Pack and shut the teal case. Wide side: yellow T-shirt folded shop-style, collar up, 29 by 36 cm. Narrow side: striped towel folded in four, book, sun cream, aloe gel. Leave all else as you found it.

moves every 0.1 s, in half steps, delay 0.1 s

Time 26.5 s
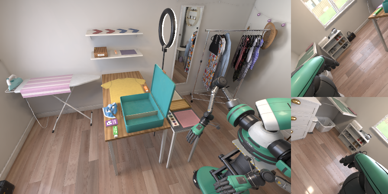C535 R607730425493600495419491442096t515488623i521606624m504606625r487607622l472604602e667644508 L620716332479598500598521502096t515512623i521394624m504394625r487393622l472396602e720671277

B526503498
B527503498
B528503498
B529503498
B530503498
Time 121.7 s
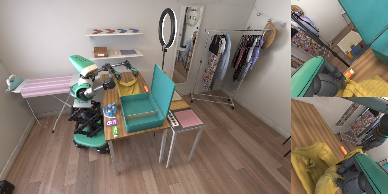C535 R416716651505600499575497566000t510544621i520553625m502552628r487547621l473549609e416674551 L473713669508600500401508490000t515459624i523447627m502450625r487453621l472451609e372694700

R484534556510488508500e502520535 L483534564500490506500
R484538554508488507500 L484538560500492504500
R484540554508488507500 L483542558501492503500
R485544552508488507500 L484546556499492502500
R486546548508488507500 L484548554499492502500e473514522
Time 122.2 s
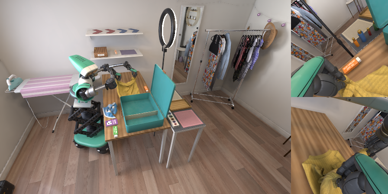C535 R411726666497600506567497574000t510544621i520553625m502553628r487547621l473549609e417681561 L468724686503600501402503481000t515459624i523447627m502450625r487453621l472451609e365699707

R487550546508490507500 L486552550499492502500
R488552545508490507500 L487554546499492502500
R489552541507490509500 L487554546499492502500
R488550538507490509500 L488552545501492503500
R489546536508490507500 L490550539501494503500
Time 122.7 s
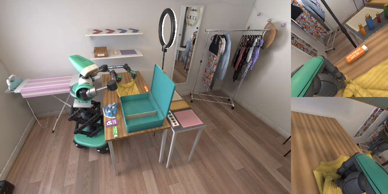C535 R408740679488599512559497581000t510544621i520553625m502553628r487547621l473549609e417692569 L464738699501600500404501474000t514459624i523447627m502450625r487453621l472451609e358704712

R492544533506492507500 L489548534499494502500
R493544530506494507500e496550518 L490544533500494500500
R493542525504494506500e494550515 L491542529500496500500
R494538521505494504500 L492542522500496500500
R495534519505494504500 L493536519500496500500
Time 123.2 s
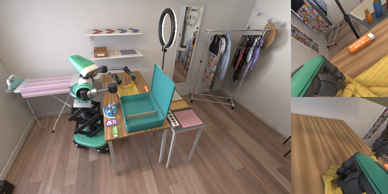C535 R405752688481597515553497585000t510544621i520553625m502553628r487547621l473549609e415704575 L462752709500600500405500469000t514459624i523447627m502450625r487453621l472451609e354709714

R494534515503496503500 L494536515500496500500e495504502
R498532512503496503500 L497532514500496500500
R498528512503498503500 L498528512500496500500
R497524509503498503500e493528506 L497526509m503512494
R497520507503498503500e494530504 L495522509500498500500
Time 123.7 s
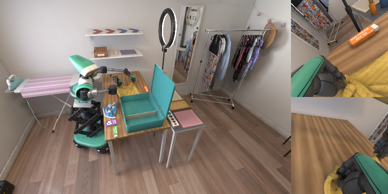C535 R404761693477596517549496587000t510544621i520553625m502553628r487547621l473549609e413710578 L461761713500600500406500465000t514459624i523447627m502450625r487453621l472451609e353711714

R498516506501498503500e494526504 L497518507
R499508504
L500502500
hold
hold
hold
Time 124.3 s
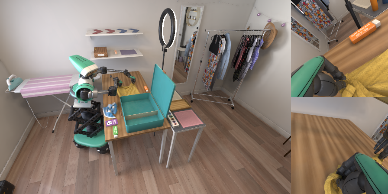C535 R403765694475595518548496587000t510544621i520553625m502553628r487547621l473549609e412715579 L460765715500600500407500464000t517459625i524447627m508449626r487453621l472451609e352713715

hold
R501490496 L500490494
R505478491499502497500 L502478490
R507470488 L504468484
R507464486497504497500 L505464481500502500500
R508456484498504495500 L508458478500504500500
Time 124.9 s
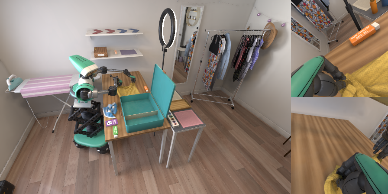C535 R404761693476595518549496587000t510544621i520553625m502553628r487547621l473549609e413714577 L460761713500600500407500464000t517459625i524447627m508449626r487453621l472451609e353712714

R511450481498504495500 L509452476
R514444475496506494500 L509446471500504500500
R512440473496506494500 L508442467502504501500
R516438470494508493500e510456480 L510440461500506500500
R518440464494508493500e510454480 L512442457500506500500
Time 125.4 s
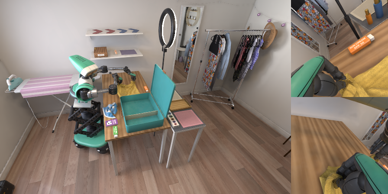C535 R408747687482597516553496584000t510544621i520553625m502553628r487547621l473549609e416706573 L463748706500600500406500467000t517459625i524447627m508449626r487453621l472451609e356708713

R517442459495508492500 L512444455501506498500e519474488
R516446457494510493500 L514448452501508498500
R519448454492510493500 L514450450501508498500
R520452452493510491500 L513454447501508498500
R520452452493510491500 L514454445501508498500
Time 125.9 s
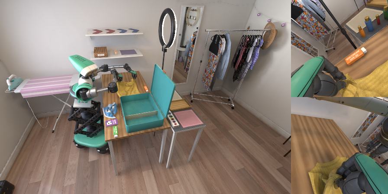C535 R413732676490599512561497579000t510544621i520553625m502553628r487547621l473549609e418695566 L467733693501600500404502474000t517459625i524446627m508449626r487453621l472451609e362702709

R518454451492510493500 L516454446501508498500
R519454449492512493500 L516456444499510497500
R520458446492512493500 L515458442500510496500
R519462443492510493500e500470466 L514464439501510496500
R520466441492510493500e499470461 L517468438501510496500e525480473
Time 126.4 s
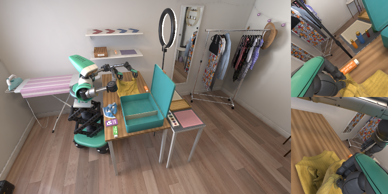C535 R419720662499600506569497573000t510544621i520553625m502553628r487547621l473549609e419687557 L471721678504600500402504482000t517459625i524446627m508449626r487453621l472451609e369698703

R520472439490512492500 L517472436500510496500e526480471
R521476437490512492500 L517474436500508496500
R521480437492512493500 L516480433500508496500
R522484436492512493500 L518486434501510496500
R522486436492512493500 L519490432501510496500
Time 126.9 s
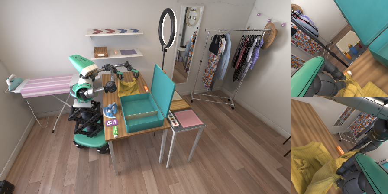C535 R425713645506600498576496565000t510544621i520553625m502553628r487547621l473549609e419681546 L476714660507600500401507490000t517459625i524446627m508449626r487453621l472451609e376694695

R521490433492512493500 L519490432500510496500
R521492433492512493500 L518492430500510496500
R520490435491512495500e491488456 L517492432500510494500e523490462
R520490435491512495500 L519492432500510494500e518488462
R519492443492512493500 L517492438500510496500
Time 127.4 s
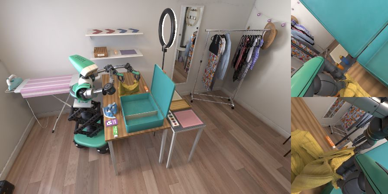C535 R431710626512599491583495556000t510544621i520553625m502553628r487547621l473549609e418680533 L482712642511599500401511500000t517459625i524446627m508449626r487453621l472451609e382692684

R507502481 L510500463497506497500
R493512525498498499500 L501508496494502500500
R484520556499494502500 L493516536493498502500
R482522566503492503500 L486520561492494504500
R482524566505490504500 L483522568490492505500
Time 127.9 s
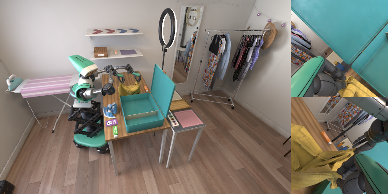C535 R432711625514598487584495554000t510544621i520553625m502553628r487547621l473549609e418679534 L484713636512599496401513503000t517459625i524446627m508449626r487453621l472451609e384693682

R481522563505490504500e505504544 L482522566490492505500
R481522563507488505500 L482522566492490504500
R481522563509488505500 L481522568492490504500e471512543
R481524563508488507500 L483522568490490505500
R481524563506488507500 L484522567490490505500
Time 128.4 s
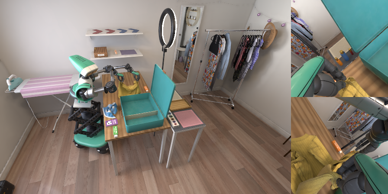C535 R427718643511599493578496562000t510544621i520553625m502553628r487547621l473549609e419682546 L479720654510599489401509494000t517459625i524446627m508449626r487453621l472451609e377698695

R483530562506490507500 L483528564492490505500
R485532558509490505500 L483528564492490504500
R484536556509488505500 L483532562490490503500
R484538556506488507500 L484536560490492503500
R484542554506490507500e496522533 L485542556491492501500
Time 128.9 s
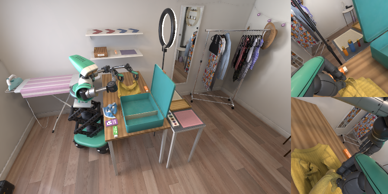C535 R422727660505600500572497570000t510544621i520553625m502553628r487547621l473549609e419688558 L474727672508598481401504483000t517459625i524446627m508449626r487453621l472451609e368704704

R486546550508492507500 L486544555491492501500e467518526
R487550546507492505500 L485548552491492501500e470516523
R490550545507492505500 L486548550491494501500
R488550545506492507500 L487548546491494501500
R487550540506492507500 L488550545492494499500
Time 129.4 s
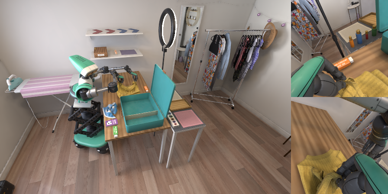C535 R418740674499600505566497575000t510544621i520553625m502553628r487547621l473549609e418696567 L470740686508596473403502476000t517459625i524446627m508449626r487453621l472451609e360709710

R490548537507492505500 L492548540492494499500
R493546531505494504500 L491546535492494499500
R493546525503496503500 L492544527494496500500
R494542521504496501500e493518514 L493542523494496498500
R494538517 L495538519494498498500
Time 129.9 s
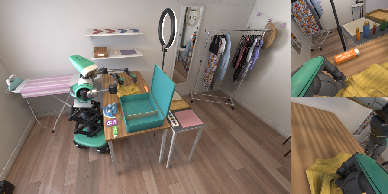C535 R416753683493599509561497579000t510544621i520553625m502553628r487547621l473549609e416705574 L468753696510594466404500471000t517459625i524446627m508449626r487453621l472451609e355715713

R495534513501498503500 L496536516496498499500
R496532511501498503500 L498532512496498499500
R498526510502498501500 L498526512496498499500
R499522508502498501500 L497522509496498499500
R497516507 L497516507498498499500
